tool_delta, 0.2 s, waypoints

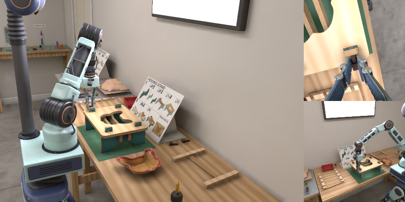R -338 626 1552, -1 100 2, -88 0 -47, 17. Base. Camera 768, 1 35 94, 100 -4 0

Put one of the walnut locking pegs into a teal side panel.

R510500500500500500483 B500500500
